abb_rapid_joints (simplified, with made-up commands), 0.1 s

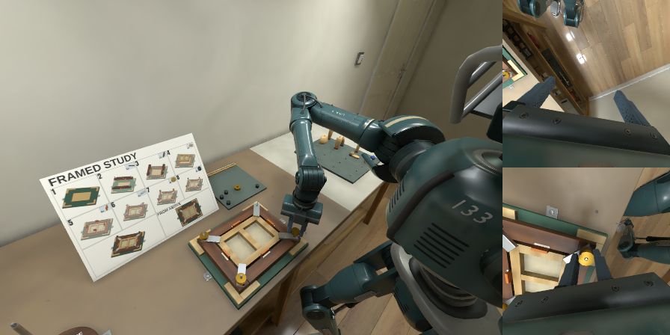R joints 97 49 -116 137 -102 73 -162, 293 -168 871, 0 0 -100, -94 34 0, 27. L joints -19 123 29 123 120 -78 44, 348 290 1056, 0 0 -100, 0 100 0, 110. Torso joints 378. Base. Camera 482 296 1432, -6 -82 -57, -100 3 6
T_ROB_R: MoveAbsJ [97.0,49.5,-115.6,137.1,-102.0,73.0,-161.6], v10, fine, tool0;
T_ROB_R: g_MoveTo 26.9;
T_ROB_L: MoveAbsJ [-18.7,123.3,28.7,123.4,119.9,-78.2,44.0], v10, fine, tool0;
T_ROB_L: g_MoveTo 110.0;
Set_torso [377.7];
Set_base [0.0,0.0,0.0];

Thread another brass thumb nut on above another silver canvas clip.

T_ROB_R: MoveAbsJ [96.3,49.3,-116.0,136.8,-103.0,72.6,-161.5], v30, fine, tool0;
T_ROB_R: g_MoveTo 15.1;
Set_base [0.1,0.0,0.0];
